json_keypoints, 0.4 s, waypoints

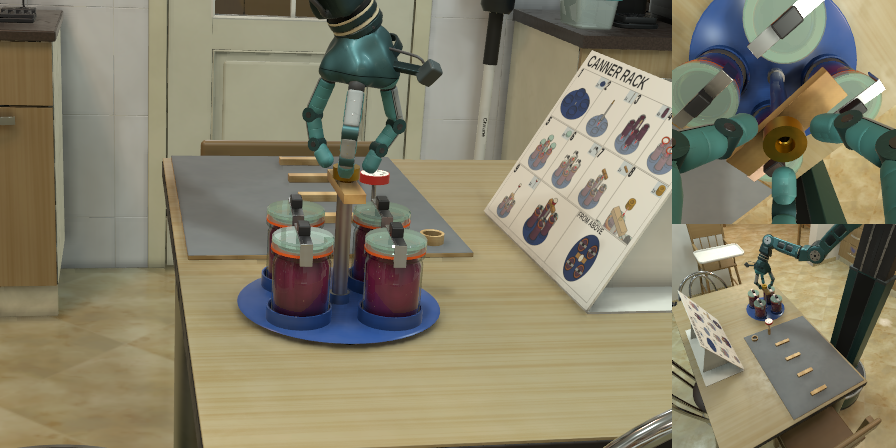R 318 -411 185, -9 -1 -100, -99 -9 9, 42, tips 0 -30 153, 26 15 152, -25 14 153. Base. Camera -172 -1592 509, 36 88 -30, 93 -36 5
{"arm": {"points": [328.6, -409.1, 305.0, 349.1, -407.8, 182.7, 287.6, -413.5, 188.1], "thumb": [0.0, -29.7, 152.8], "index": [25.6, 14.8, 152.1], "middle": [-24.8, 14.3, 152.5]}, "base": [0.0, 0.0, 0.000]}

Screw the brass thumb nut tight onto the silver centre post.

{"arm": {"points": [323.7, -402.8, 305.4, 335.6, -384.9, 183.2, 301.3, -437.4, 188.4], "thumb": [0.0, -29.4, 152.7], "index": [26.1, 15.2, 152.0], "middle": [-25.1, 14.6, 152.5]}, "base": [0.2, 0.0, 0.000]}
